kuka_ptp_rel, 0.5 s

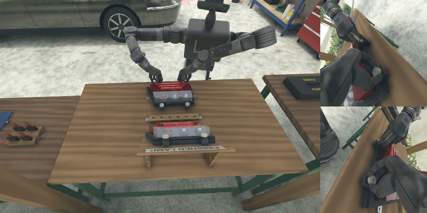R joints 100 82 -88 112 126 -67 -79, 411 -295 47, 22 8 -97, -14 99 5, 12, tips 8 31 123, 26 56 124, 3 61 125, -10 41 58, -21 41 52. L joints 133 9 -117 122 61 -29 51, 370 -107 47, 25 -1 -97, -15 99 -5, 14, tips 23 -33 123, 24 -65 126, 6 -58 125, -10 -41 57, -21 -41 52. Torso joints 175. Base. Camera 1199 -88 783, -62 -14 -77, -21 98 -1

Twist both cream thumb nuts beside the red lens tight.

R: PTP_REL {A1 0.19, A2 4.47, A3 -0.06, A4 6.90, A5 -8.43, A6 8.55, A7 16.44}
R: GRIP(0.4)
R: SET_thumb({thumb_x 4.0, thumb_y 1.5, thumb_z -1.0})
R: SET_index({index_x -0.8, index_y 1.3, index_z 1.2})
R: SET_ring({ring_x -0.9, ring_y 0.9, ring_z -0.9})
L: PTP_REL {A1 2.45, A2 -0.20, A3 -4.76, A4 -3.81, A5 28.24, A6 13.11, A7 -38.55}
L: GRIP(0.5)
L: SET_thumb({thumb_x -4.6, thumb_y 1.0, thumb_z 0.8})
L: SET_index({index_x -0.6, index_y 0.2, index_z -0.9})
L: SET_middle({middle_x -0.6, middle_y -1.4, middle_z 1.1})
L: SET_ring({ring_x -0.5, ring_y -2.4, ring_z -1.2})
L: SET_little({little_x -0.3, little_y -0.8, little_z -1.0})
